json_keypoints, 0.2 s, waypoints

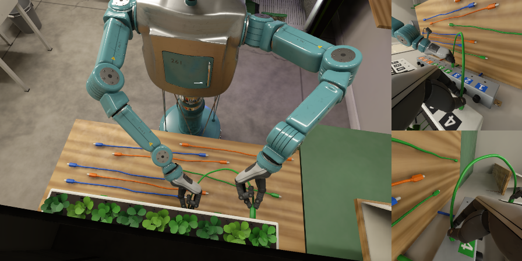R 657 84 130, 76 3 -65, -4 100 0, 0, tips 16 37 125, 16 55 126, 6 45 65. L 638 267 293, 76 28 -59, 7 87 50, 0, tips 16 -38 124, 16 -57 125, 7 -45 64. Base. Camera 764 95 975, -44 -3 -90, -14 99 3
{"right": {"points": [565.1, 80.5, 207.4, 657.1, 74.1, 129.9, 656.2, 94.1, 129.9], "thumb": [15.6, 36.7, 124.7], "index": [16.1, 54.7, 126.1], "middle": [6.3, 44.7, 64.6]}, "left": {"points": [546.7, 233.1, 363.5, 638.5, 275.3, 298.1, 637.2, 258.0, 288.2], "thumb": [16.3, -38.5, 124.0], "index": [16.1, -56.5, 125.5], "middle": [6.6, -44.9, 64.4]}, "base": [0.0, 0.0, 0.000]}

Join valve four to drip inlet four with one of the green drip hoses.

{"right": {"points": [570.9, 79.6, 206.5, 663.0, 72.8, 129.3, 662.2, 92.8, 129.2], "thumb": [16.6, 50.2, 120.7], "index": [19.1, 41.2, 121.1], "middle": [6.3, 44.7, 63.5]}, "left": {"points": [552.6, 234.2, 362.8, 644.9, 276.6, 298.1, 643.7, 259.3, 288.1], "thumb": [16.2, -48.7, 121.0], "index": [18.3, -45.1, 121.5], "middle": [6.6, -44.8, 63.7]}, "base": [0.3, -0.1, 0.000]}
